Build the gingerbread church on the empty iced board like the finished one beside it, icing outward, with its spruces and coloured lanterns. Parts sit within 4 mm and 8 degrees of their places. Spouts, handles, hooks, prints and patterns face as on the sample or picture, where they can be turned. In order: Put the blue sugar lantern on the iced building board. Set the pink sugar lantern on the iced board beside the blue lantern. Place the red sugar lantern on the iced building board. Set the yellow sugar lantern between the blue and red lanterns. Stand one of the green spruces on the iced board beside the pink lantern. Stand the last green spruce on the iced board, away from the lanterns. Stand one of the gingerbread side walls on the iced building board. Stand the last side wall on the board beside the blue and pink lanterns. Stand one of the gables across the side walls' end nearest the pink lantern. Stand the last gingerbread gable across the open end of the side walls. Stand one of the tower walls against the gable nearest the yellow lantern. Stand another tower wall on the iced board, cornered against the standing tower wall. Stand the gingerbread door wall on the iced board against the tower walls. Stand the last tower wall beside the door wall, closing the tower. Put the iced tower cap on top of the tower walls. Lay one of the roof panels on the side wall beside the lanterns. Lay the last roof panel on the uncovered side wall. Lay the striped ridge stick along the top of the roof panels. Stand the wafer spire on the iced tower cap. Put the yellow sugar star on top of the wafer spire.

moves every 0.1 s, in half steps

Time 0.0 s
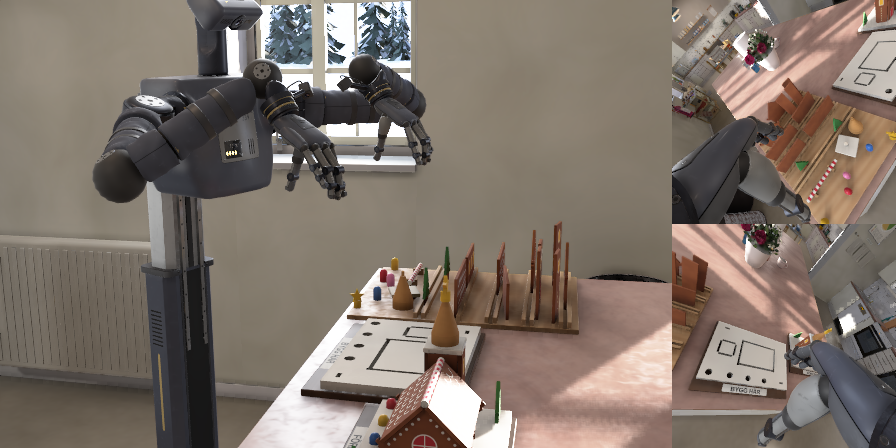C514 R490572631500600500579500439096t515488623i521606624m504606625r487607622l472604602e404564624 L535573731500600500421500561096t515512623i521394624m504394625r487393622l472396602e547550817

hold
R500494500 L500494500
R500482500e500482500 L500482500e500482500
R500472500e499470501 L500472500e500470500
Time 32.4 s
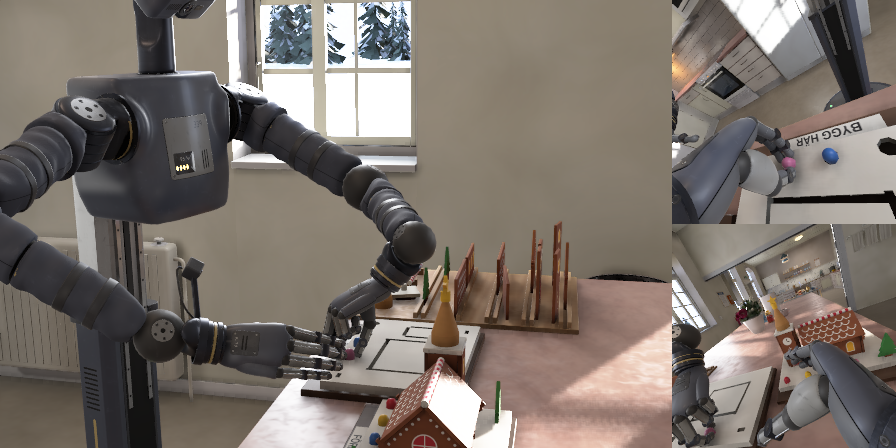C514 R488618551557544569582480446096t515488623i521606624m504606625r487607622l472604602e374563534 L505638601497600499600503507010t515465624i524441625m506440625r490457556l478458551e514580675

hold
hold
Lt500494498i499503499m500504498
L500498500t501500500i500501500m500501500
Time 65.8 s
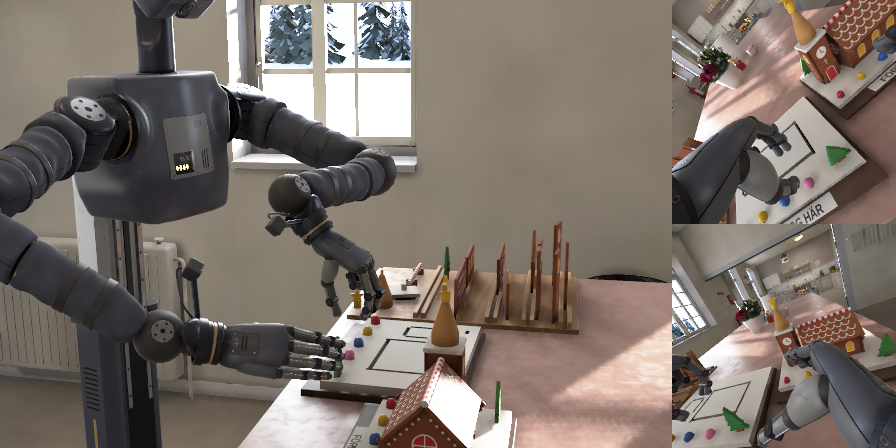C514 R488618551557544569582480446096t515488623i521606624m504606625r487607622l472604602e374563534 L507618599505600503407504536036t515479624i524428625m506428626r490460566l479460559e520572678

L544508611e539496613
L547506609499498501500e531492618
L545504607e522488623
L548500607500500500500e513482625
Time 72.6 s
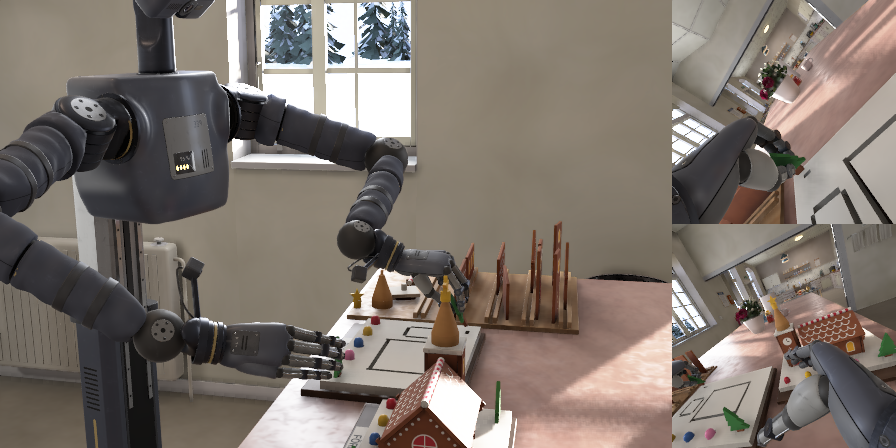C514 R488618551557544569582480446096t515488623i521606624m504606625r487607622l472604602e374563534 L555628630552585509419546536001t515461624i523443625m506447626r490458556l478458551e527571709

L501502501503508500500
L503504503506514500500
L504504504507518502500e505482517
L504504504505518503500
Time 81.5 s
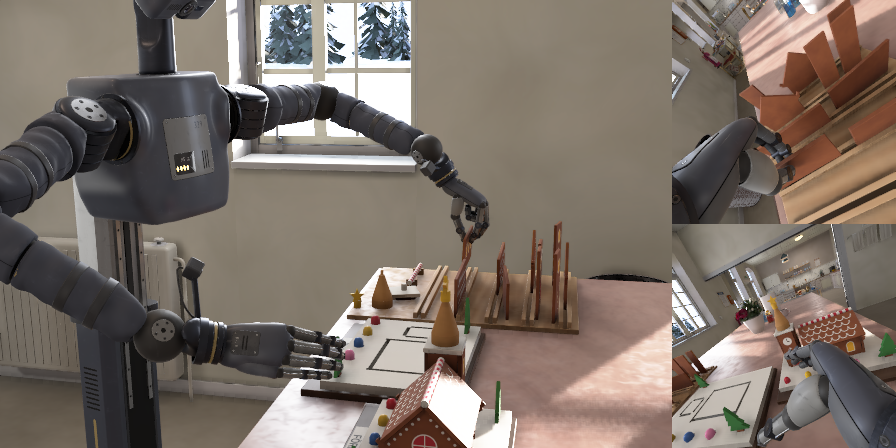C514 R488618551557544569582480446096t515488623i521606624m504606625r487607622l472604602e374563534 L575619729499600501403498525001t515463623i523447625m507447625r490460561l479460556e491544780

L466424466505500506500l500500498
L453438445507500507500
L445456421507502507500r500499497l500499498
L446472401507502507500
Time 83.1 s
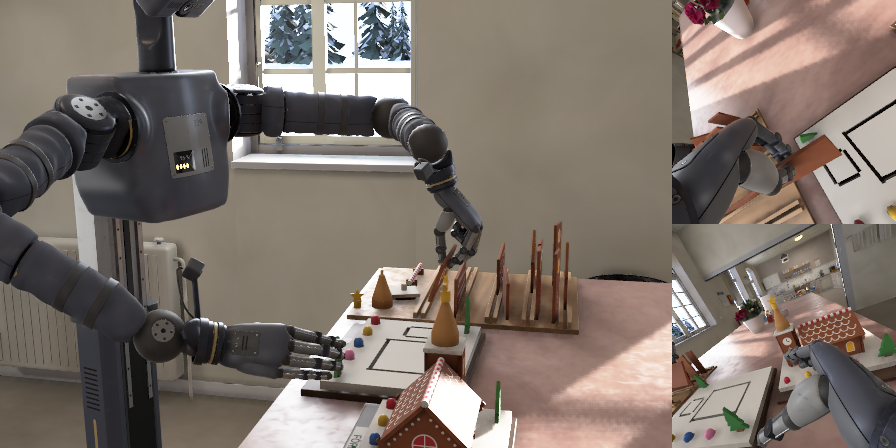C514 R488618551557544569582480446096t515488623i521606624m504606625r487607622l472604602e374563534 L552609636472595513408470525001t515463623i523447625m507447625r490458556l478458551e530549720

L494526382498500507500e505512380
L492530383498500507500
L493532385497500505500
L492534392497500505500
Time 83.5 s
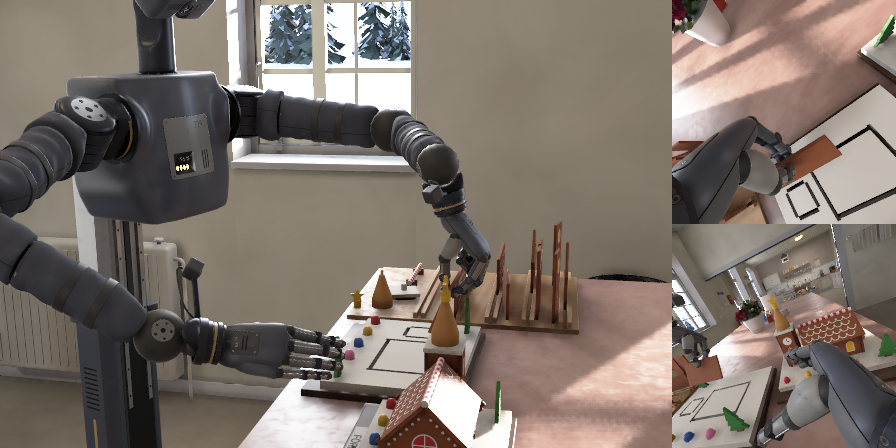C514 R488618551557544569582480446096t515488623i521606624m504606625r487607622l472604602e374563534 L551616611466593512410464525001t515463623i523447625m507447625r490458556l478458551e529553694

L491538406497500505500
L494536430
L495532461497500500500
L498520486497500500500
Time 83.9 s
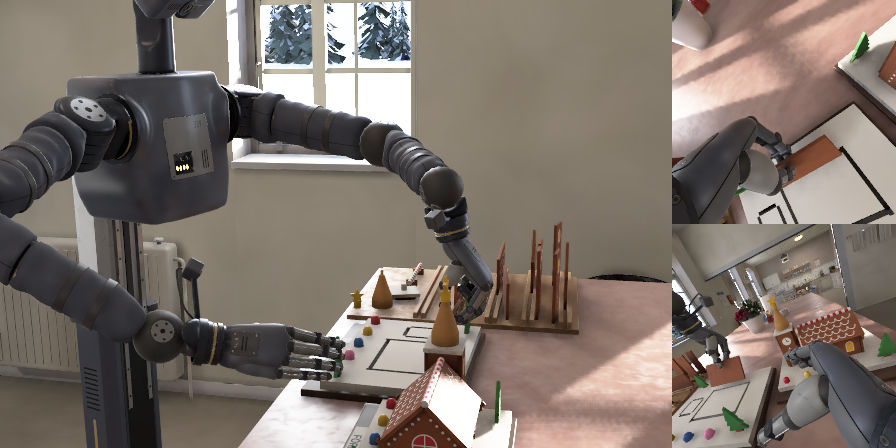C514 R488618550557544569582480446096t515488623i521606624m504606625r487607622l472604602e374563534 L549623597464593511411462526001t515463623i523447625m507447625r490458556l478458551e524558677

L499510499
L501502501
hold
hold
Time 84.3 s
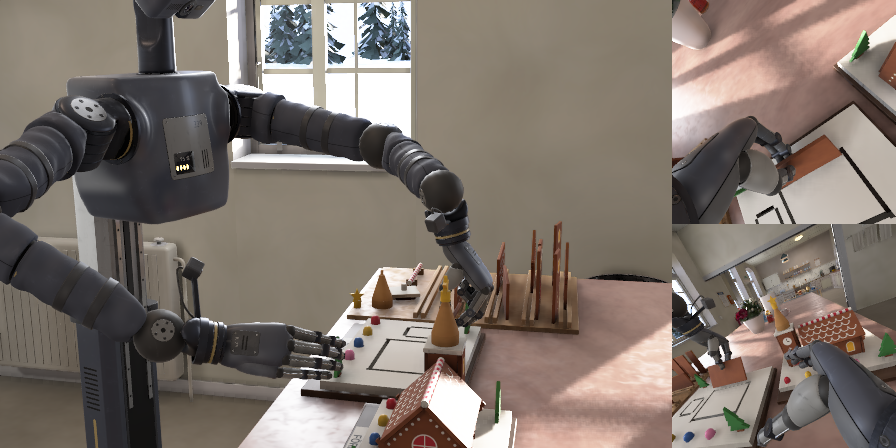C514 R488618551557544569582480446096t515488623i521606624m504606625r487607622l472604602e374563534 L549624597464593510411462526001t515463623i523447625m507447625r490458556l478458551e523559677

hold
L501506501503496506500
L500514503505494509500
L499514501i499508497r500499500
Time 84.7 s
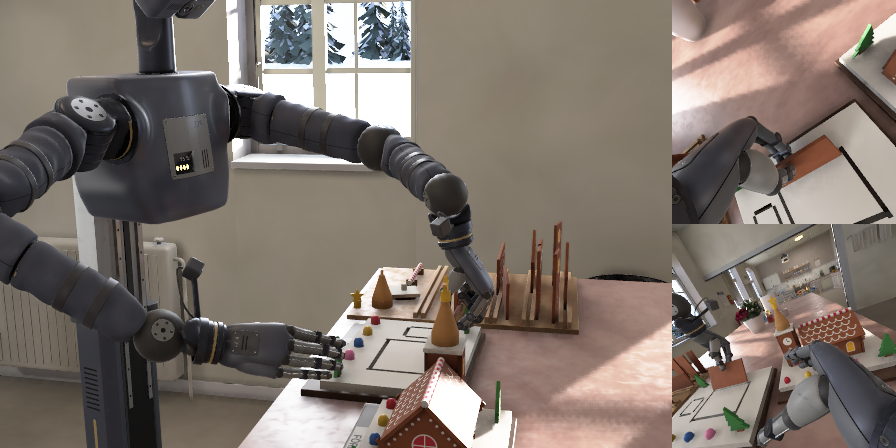C514 R488618551557544569582480446096t515488623i521606624m504606625r487607622l472604602e374563534 L549625598461591511412459523001t515463623i523447625m507447625r490458556l478458551e522560675

L500508500501500501500
L501506499
L503504500
L503502500499500496500
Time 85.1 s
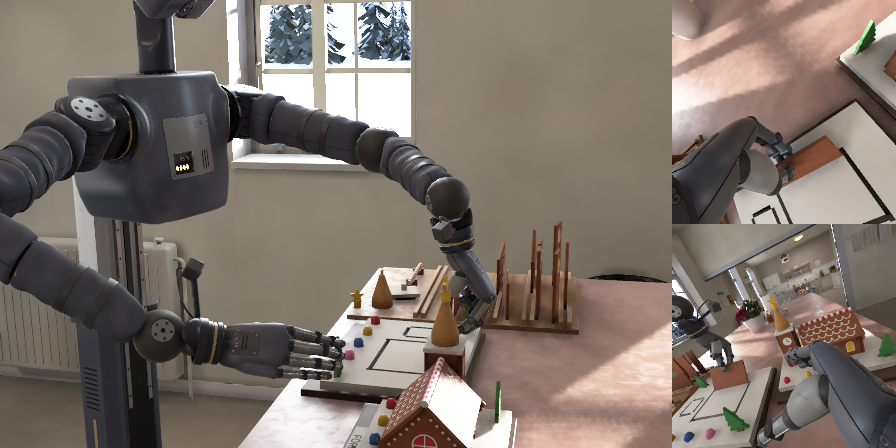C514 R488618551557544569582480446096t515488623i521606624m504606625r487607622l472604602e374563534 L549627597460591512412459523001t515463623i524448625m507447625r490457556l478458551e521560674

L501500501498500491500e507492510
L494498503495500483500
L487494504493500477500
L483494508492500473500
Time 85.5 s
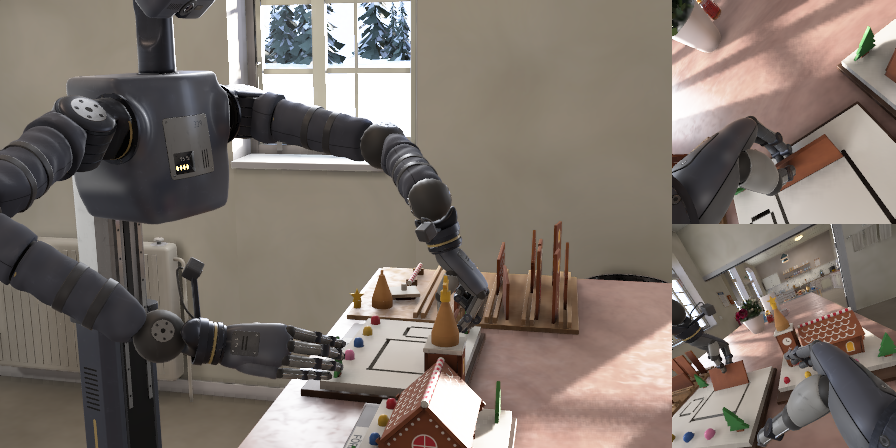C514 R488618551557544569582480446096t515488623i521606624m504606625r487607622l472604602e374563534 L548627598473596508407472524001t516463623i524448625m507447625r490457556l478458551e524559678

L480494507490500471500
L478498506492500473500
L478500506493500474500
L481504506494500478500
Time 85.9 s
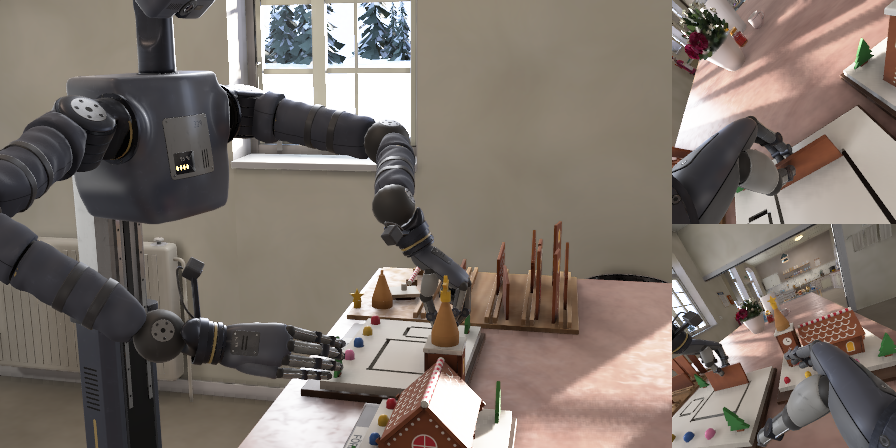C514 R488618551557544569582480446096t515488623i521606624m504606625r487607622l472604602e374563534 L544627599494600502403494525001t515463623i524448625m507447625r490457556l478458551e526558684

L486506505495500483500e501498501
L490506504496500487500
L493504501
L496508501
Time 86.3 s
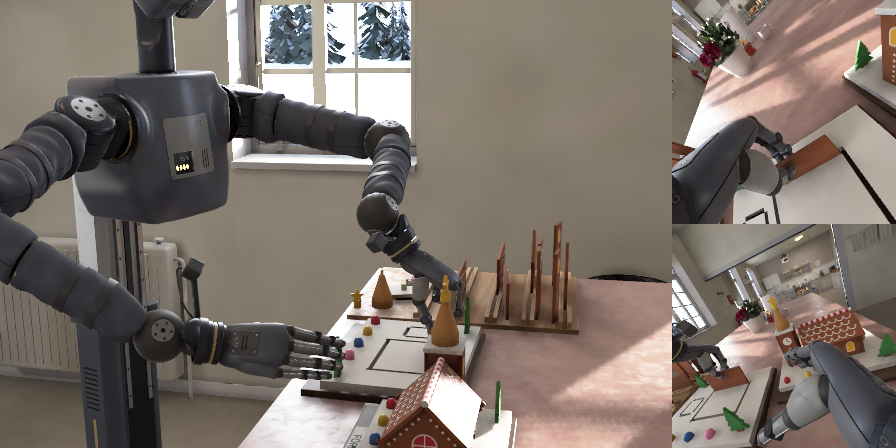C514 R488618551557544569582480446096t515488623i521606624m504606625r487607622l472604602e374563534 L543628599502600500403502525001t516463623i524448625m507447625r490457556l478458551e526559684

L497508500500500500500
hold
hold
hold
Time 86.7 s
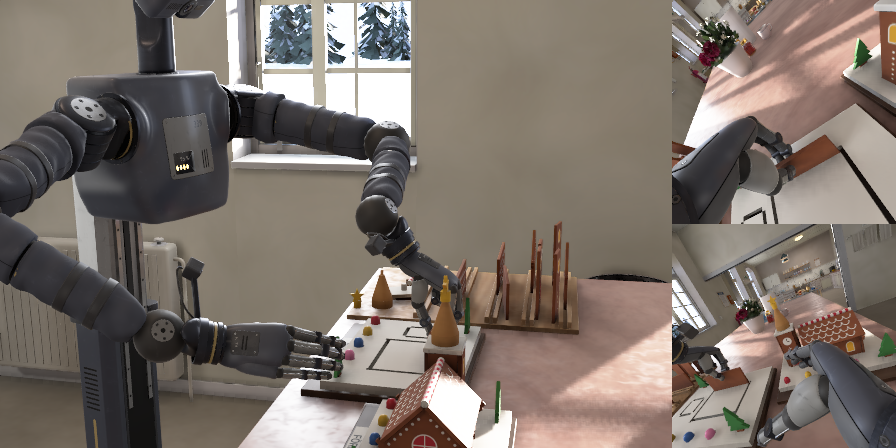C514 R488618551557544569582480446096t515488623i521606624m504606625r487607622l472604602e374563534 L543629599502600500403502525001t516463623i524447625m507447625r490457556l478458551e526559684

Lt501493498i498504499m499503499
L500498500t499500500i500501500m500501500
Lt500502500i500499500m500498500
Lt500503500i501497500m500497500
Lt500503500i500495500m500496500
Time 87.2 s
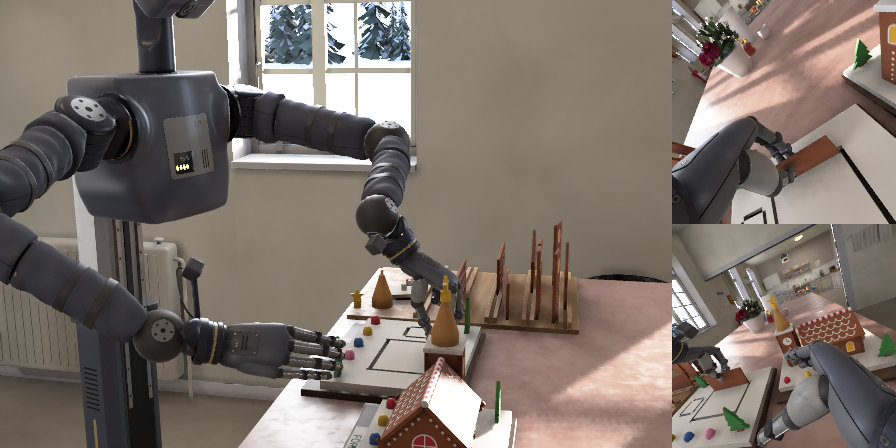C514 R488618551557544569582480446096t515488623i521606624m504606625r487607622l472604602e374563534 L543629599502600500403502525007t515466624i525445626m507444625r490457556l478458551e526559684

Lt500503500m500496500
Lt500501500i500494500m500495500r500502502l500501501
Lr500501504l501502505
L500490500t500506500i500490499m500491500r500503505l500501504
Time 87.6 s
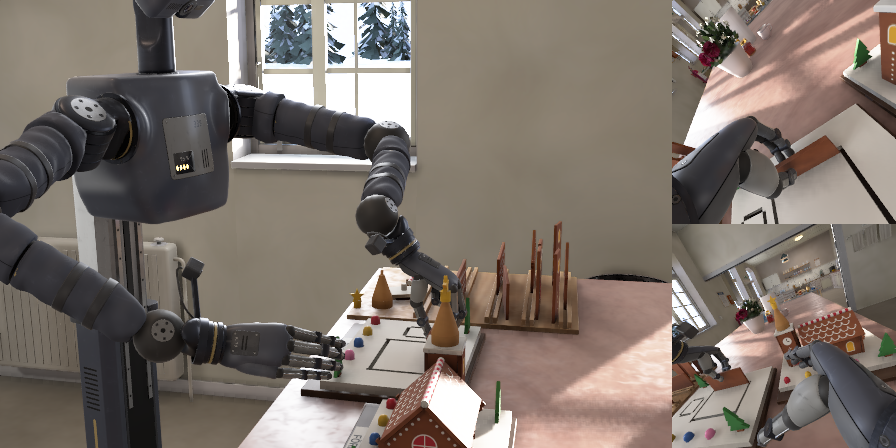C514 R488618551557544569582480446096t515488623i521606624m504606625r487607622l472604602e374563534 L543629599502600500403502525013t515468624i525440625m507440625r490459558l478460552e526559684

L500470500t500507500i499491500m500491500r500501506l500501503
L503458503l500500502
L504458507501500499500r500499503
L513466521r500500502l501500502
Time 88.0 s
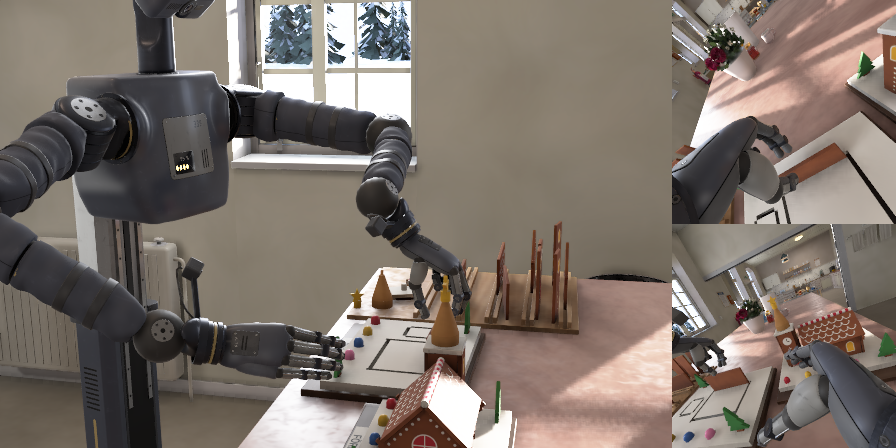C514 R488618551557544569582480446096t515488623i521606624m504606625r487607622l472604602e374563534 L543620600502600500403502525029t515475624i524431625m507431625r490460564l478460556e527556685

L527476543504498499500r500500502e513478539
L545482568507498499500t500501501l500500502e516476550
L559486587508496500500r500500501l500500502e516478572
L565488600510496499500e513482577
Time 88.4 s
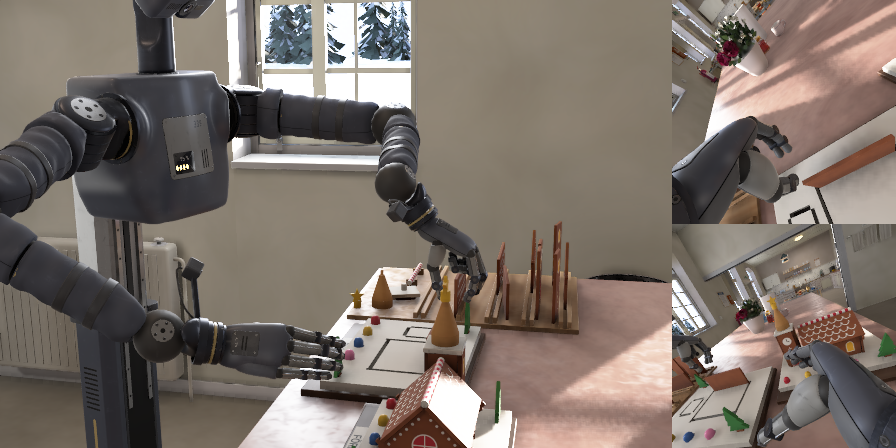C514 R488618551557544569582480446096t515488623i521606624m504606625r487607622l472604602e374563534 L554616616503600505403501523030t515476625i524431625m507431625r490460566l478460558e530551697

L565490605511496498500e508486581
L560490605511494498500e504482580
L552488606513494499500e500480575
L549488609513494499500e496484576
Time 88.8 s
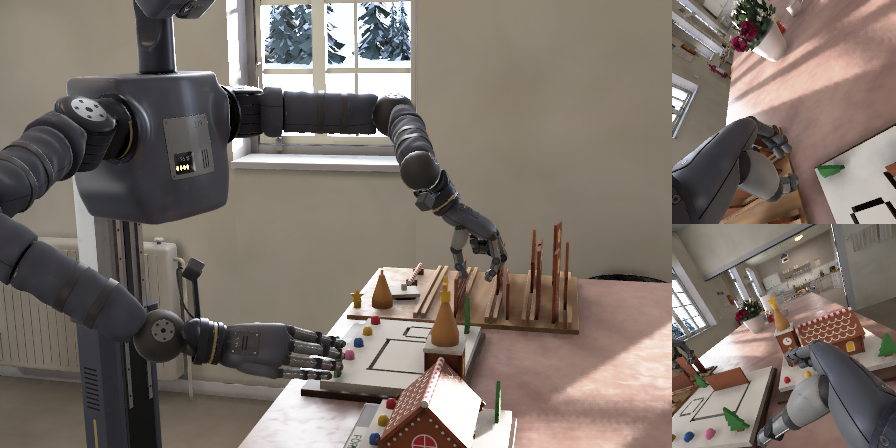C514 R488618551557544569582480446096t515488623i521606624m504606625r487607622l472604602e374563534 L566614640504599514402501519030t515476625i524431625m507431625r490460566l478460559e531547714

Re501496499 L549496612510494499500e490490582
L552506612507494499500e486494580
L555514609506496500500
L554518602503496500500
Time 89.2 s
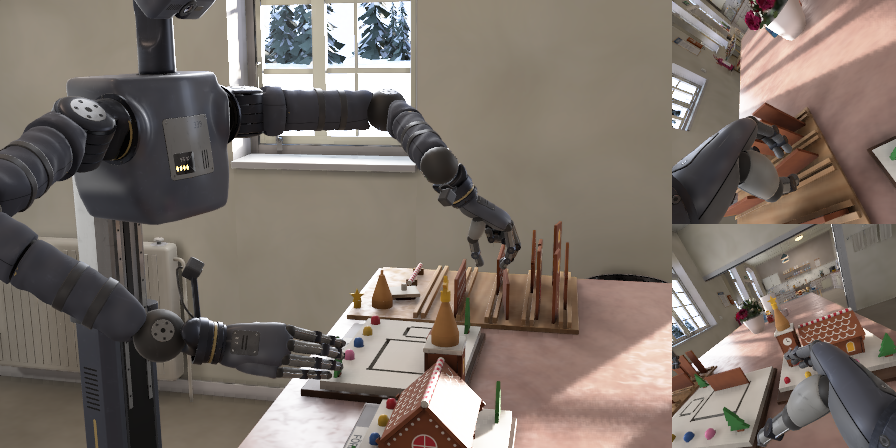C514 R488618551557544569582480446096t515488623i521606624m504606625r487607622l472604602e374562534 L577615662503598519401500516030t515476625i524431625m507431625r490460566l478460559e528546732

L548520589503496500500
L536522567
L522522539
L510518518
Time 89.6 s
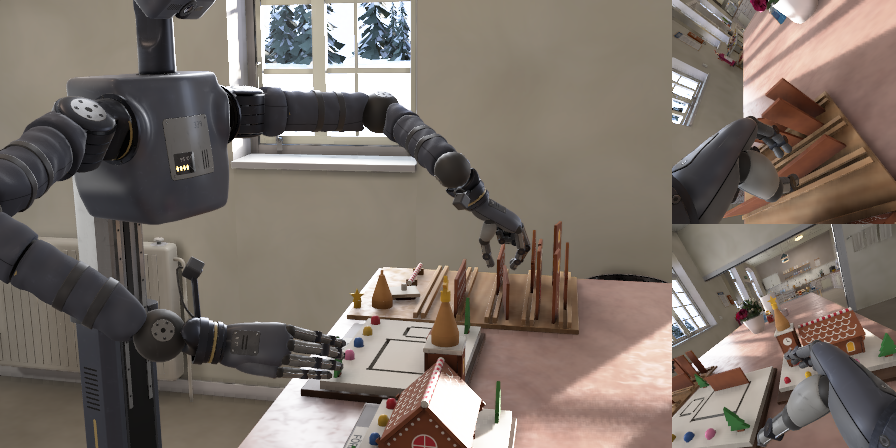C514 R488618551557544569582480446096t515488623i521606624m504606625r487607622l472604602e374562534 L585620677503598520401500514030t515476625i524431625m507431625r490460566l478460559e525548740

hold
hold
L500498500
hold
hold
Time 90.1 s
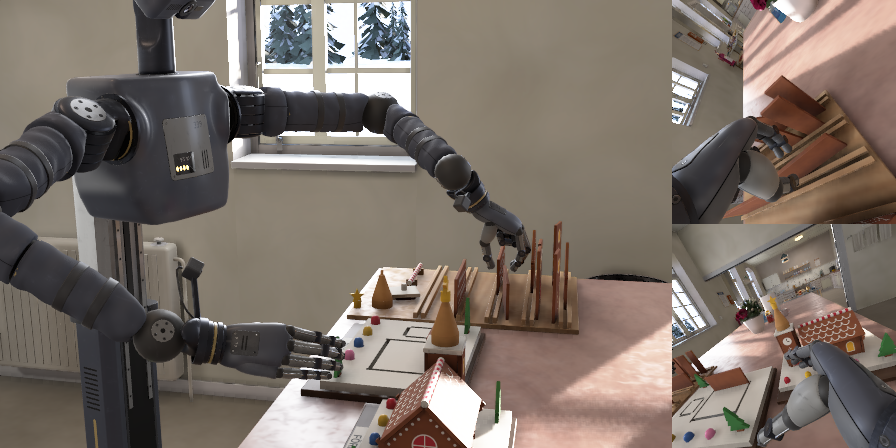C514 R488618551557544569582480446096t515488623i521606624m504606625r487607622l472604602e374562534 L585621677503598520401500514030t515476625i524431625m507431625r490460566l478460559e525548741

L503510500501498499500t500494500i500504500m500504500e503498492
L504520499i500505500e505500488
L504526499t500494500i500505500m500504501
L501530499t500494500i500505500m500505500
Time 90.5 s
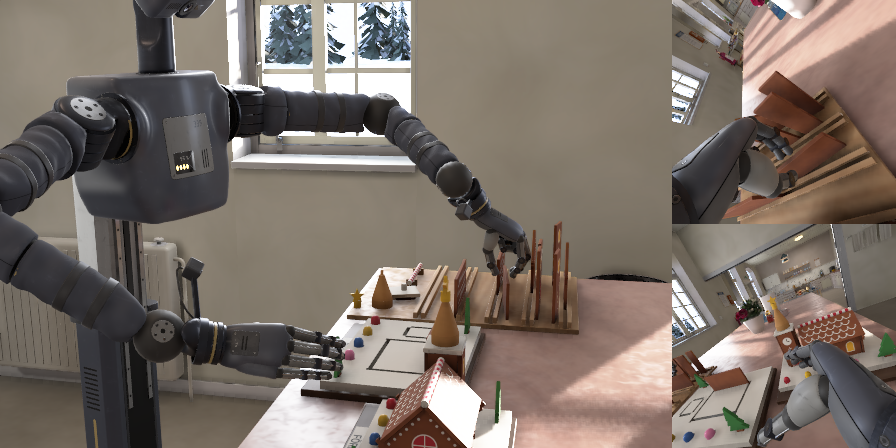C514 R488618551557544569582480446096t515488623i521606624m504606625r487607622l472604602e374562534 L586625677503598521401500513020t515470625i524436626m507435626r490460566l478460559e526549739

L501528499t500495500i500505500m500505500
L503524500t500495500i500506500m500506500
L503512500t500494500i500506500m500505500
L500504500t500494500i500506500m500505500
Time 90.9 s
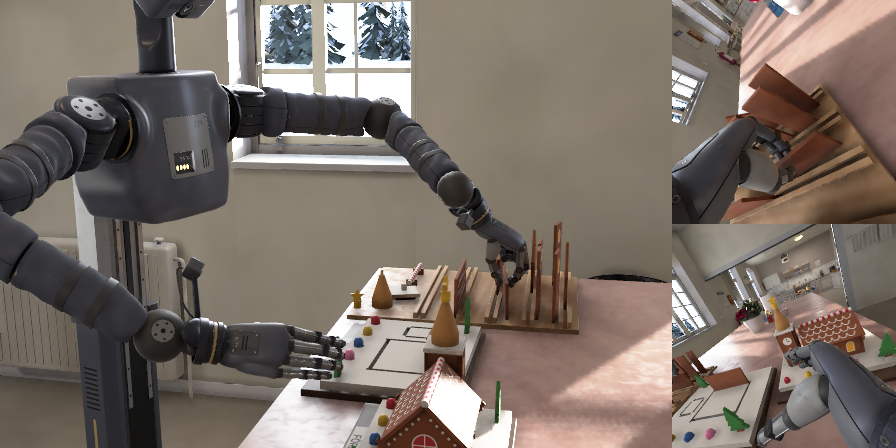C514 R488618551557544569582480446096t515488623i521606624m504606625r487607622l472604602e374562534 L586629677503598521401500513006t515464625i524443626m507441625r490460566l478460559e526551737

Lt500494500i500506500m500506500
Lt500497500i500502500m500505500
L500498500t500495499i500503499m499501499
L500484500t501488496i499505498m499503498r500500499
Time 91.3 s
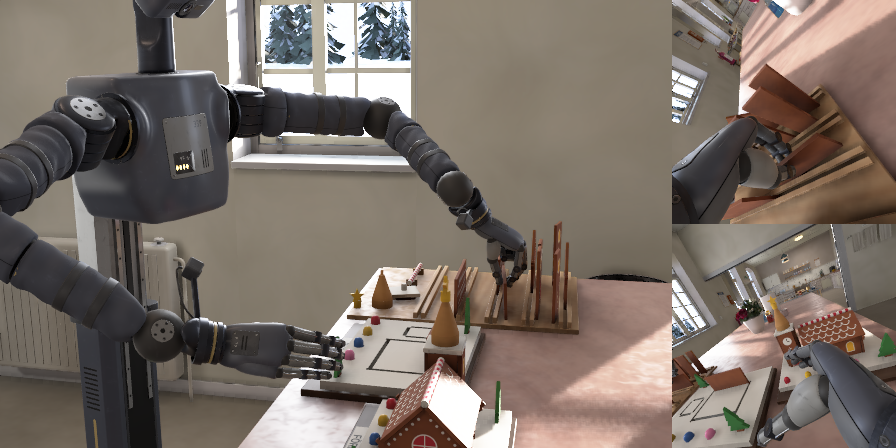C514 R488618551557544569582480446096t515488623i521606624m504606625r487607622l472604602e374562534 L586629677503598521401500513003t515463626i524445626m506444626r490460566l478460559e526551737

L500468500t502482493i498508497m499506496r500500497l501500498
L499460499499508501500t502479492i498510496m499509495
L495456494500518503500t502481492r500500497l501500497
L484450482501534504500t502482493r500500497
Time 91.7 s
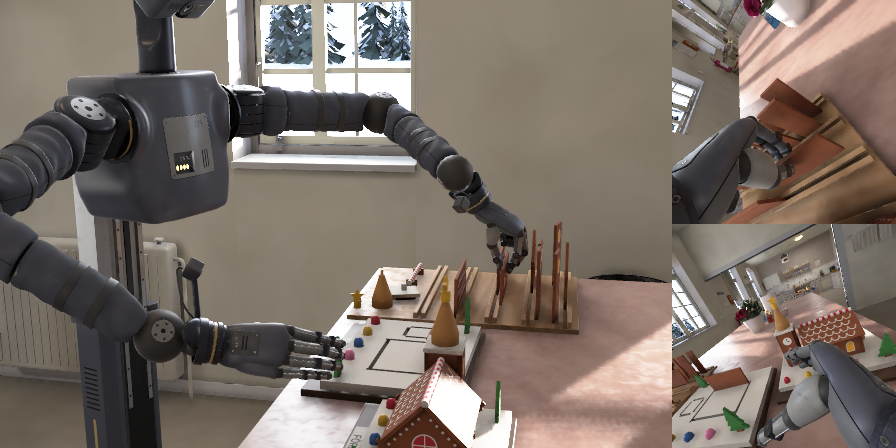C514 R488618551557544569582480446096t515488623i521606624m504606625r487607622l472604602e374562534 L586620676504598521403499523001t515460625i525445626m506444625r490460563l479460556e525548740

L475448469502550509500l500500498
Re500500500 L464448457504562510500i497509496r500500497l500500498e493470517
L456448448504568510500e494470508
L449452443505570509500r500499497l500499498e499474501
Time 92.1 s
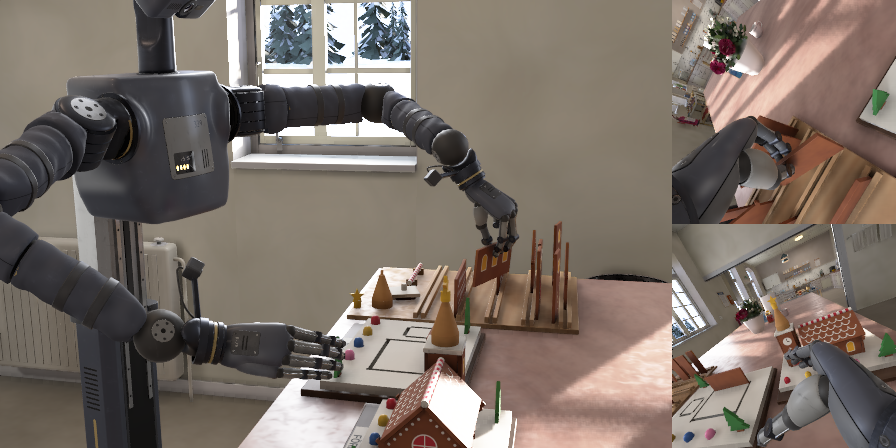C514 R488618551557544569582480446096t515488623i521606624m504606625r487607622l472604602e374562534 L577609666507598521424491565001t515460625i524445626m506444625r490460560l479460554e524542744

L445458439508570509500
L441462437510570508500m500508496r500499498l500499498
L438466437508570506500
L434472436510572505500r500499498l500499498
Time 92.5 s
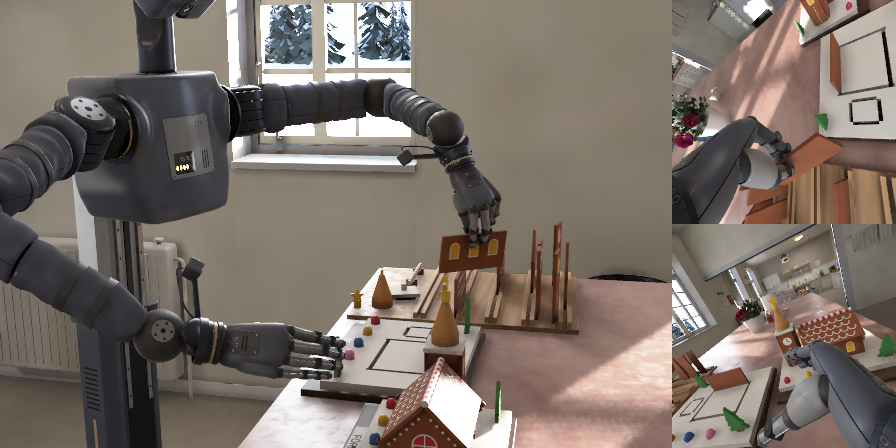C514 R488618551557544569582480446096t515488623i521606624m504606625r487607622l472604602e374562534 L566602654513597522461484591001t515460625i524445625m506444625r490459558l478459552e525539740

L428476435511572503500
L423484435510570502500e515490451
L418494436508570500500r499498499e514492450
L417504440508572500500e514502444
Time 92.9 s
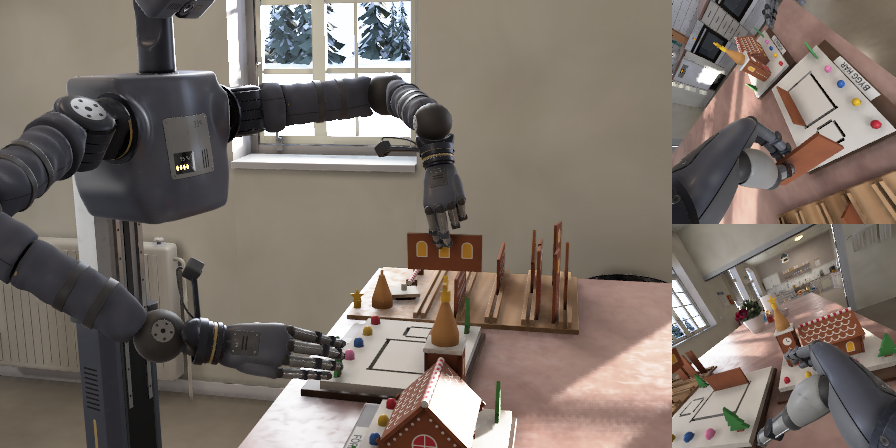C514 R488618551557544569582480446096t515488623i521606624m504606625r487607622l472604602e374562534 L548599638525595519520476595001t515460625i524445625m506444625r490457556l478458551e528537730

L415514444507572499500e513510443
L419522449506572497500e510510442
L425526452504574496500e509516441
L432526454504574496500e506518441
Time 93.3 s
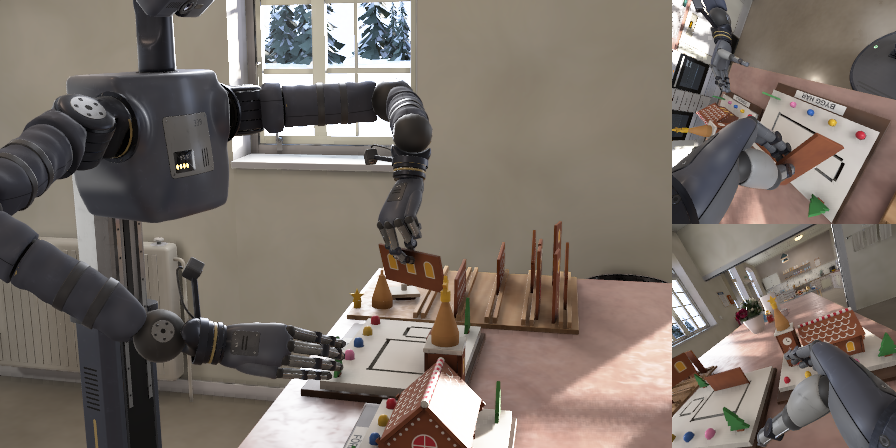C514 R488618551557544569582480446096t515488623i521606624m504606625r487607622l472604602e374562534 L531603626534594507566471569001t515460625i524445625m506444625r490457556l478458551e531539717

L436528456503572497500e503518438
L438532458502572496500e501524435
L444532459500572494500e498522438
L450536462500572494500e494526433
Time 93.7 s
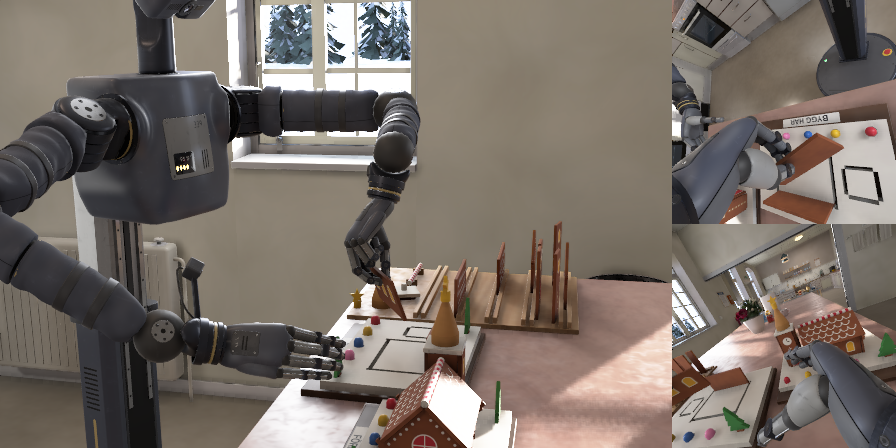C514 R488618551557544569582480446096t515488623i521606624m504606625r487607622l472604602e374562534 L518611616537592489591467524001t515460625i524445625m506444625r490457556l478458551e531544703

L454540464500572494500e491526433
L465544470500566494500e489526440
L477546478499558496500e490524456
L489540485499542496500e492522473
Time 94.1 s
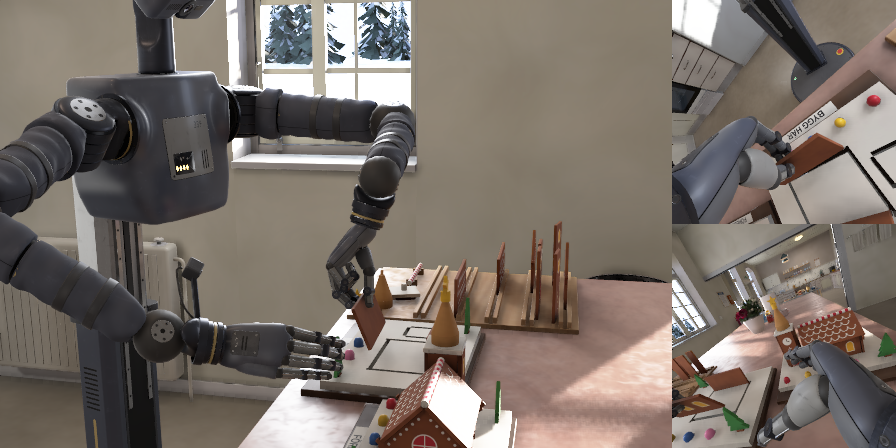C514 R488618551557544569582480446096t515488623i521606624m504606625r487607622l472604602e374562534 L511620609531591472591463480001t515460625i524445625m506444625r490457556l478458551e529549690

L496532493500524497500e494520484
L500518497499510499500e497510494
hold
hold
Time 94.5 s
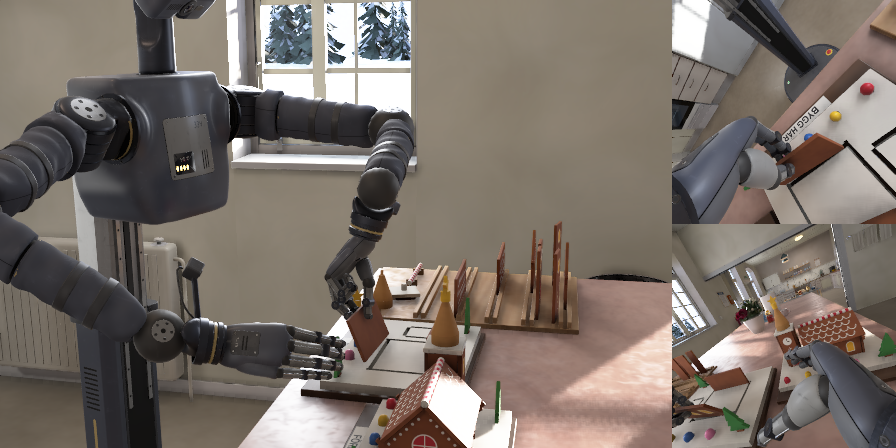C514 R488618551557544569582480446096t515488623i521606624m504606625r487607622l472604602e374562534 L511624609530591470589462474001t515460625i524445625m506444625r490457556l478458551e528552688

L500498500500500500500
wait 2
L503506500496492496500
L506512500492486491500
L504512502493490493500
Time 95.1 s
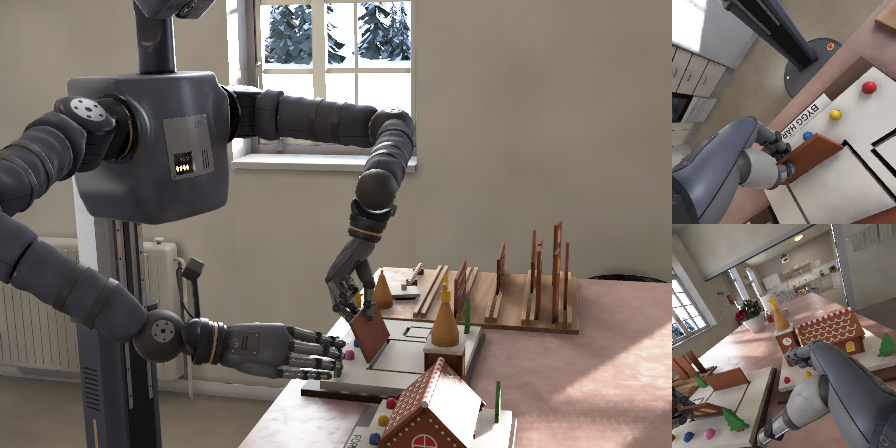C514 R488618551557544569582480446096t515488623i521606624m504606625r487607622l472604602e374562534 L512625608534589469589459479001t515460625i524445625m506444625r490457556l478458551e528552689

L501508501
L497506500
L496504501
L496502501503500503500
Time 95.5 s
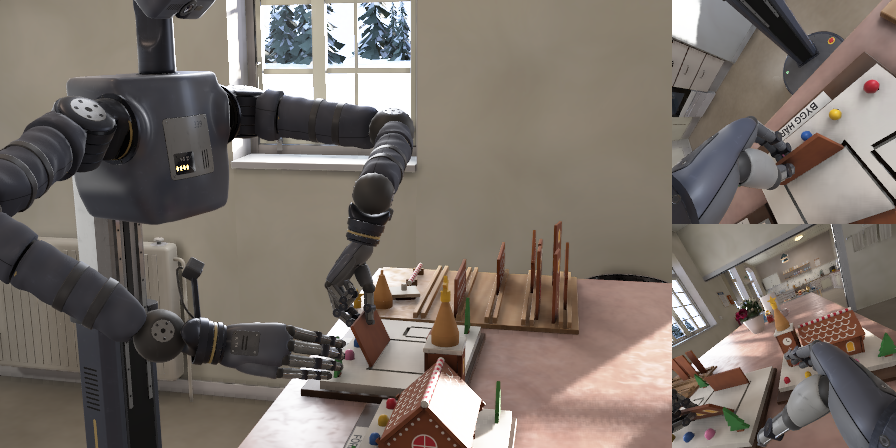C514 R488618551557544569582480446096t515488623i521606624m504606625r487607622l472604602e374562534 L512627608536588468588457481001t515460625i524445625m506444625r490457556l478458551e528553690

L499500501502500509500
L507498499505500517500
L514496498507500523500
L519496494508500527500
